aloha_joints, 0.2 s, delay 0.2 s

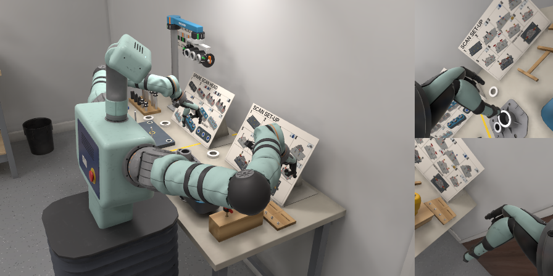R joints 75 99 -61 129 96 -71 72, 440 -300 1083, 0 0 -100, 100 9 0, 58, tips 13 -9 104, 13 88 104, 6 37 62. L joints 48 92 -39 130 87 -75 75, 442 300 1032, -1 0 -100, -100 9 1, 40, tips 13 -3 105, 13 -75 105, 6 -37 62. Torso joints 271. Base. Camera -282 -1057 1746, 45 77 -46, 86 -50 1
[0.835, 1.601, -0.682, 2.260, 1.510, -1.306, 1.312, 0.50, 0.013, -0.003, 0.105, 0.013, -0.075, 0.105, 0.006, -0.037, 0.062, 1.302, 1.732, -1.060, 2.260, 1.673, -1.240, 1.256, 0.72, 0.013, -0.009, 0.104, 0.013, 0.088, 0.104, 0.006, 0.037, 0.062, 0.271, 0.000, 0.000, 0.000]

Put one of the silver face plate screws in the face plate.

[0.835, 1.600, -0.682, 2.260, 1.510, -1.308, 1.311, 0.49, 0.013, -0.004, 0.105, 0.013, -0.075, 0.105, 0.006, -0.037, 0.062, 1.277, 1.718, -1.061, 2.236, 1.671, -1.177, 1.141, 0.61, 0.013, -0.001, 0.101, 0.013, 0.080, 0.103, 0.006, 0.037, 0.062, 0.271, 0.000, 0.000, 0.000]
